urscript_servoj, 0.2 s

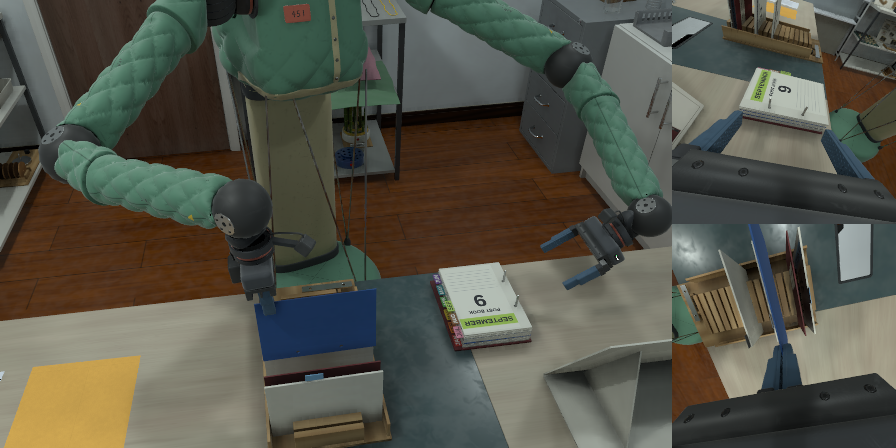R joints 62 48 -56 89 74 -97 -42, 868 -363 284, 2 8 -100, 97 -24 0, 1. L joints 58 44 -71 67 129 -79 82, 856 282 127, -23 -81 -54, -96 27 0, 110. Torso joints 779. Base. Camera 1575 -504 1012, -74 28 -62, 38 92 -3
servoj([1.0811, 0.8340, -0.9801, 1.5500, 1.2864, -1.6942, -0.7328]) # right
rq_move(253) # right
servoj([1.0095, 0.7638, -1.2318, 1.1612, 2.2501, -1.3724, 1.4340]) # left
rq_move(0) # left
set_torso([0.779])
set_base([0.000, 0.000, 0.0000])

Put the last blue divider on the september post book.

servoj([1.1124, 0.8300, -0.9520, 1.5789, 1.3270, -1.7496, -0.6802]) # right
rq_move(254) # right
set_base([0.000, 0.000, 0.0001])
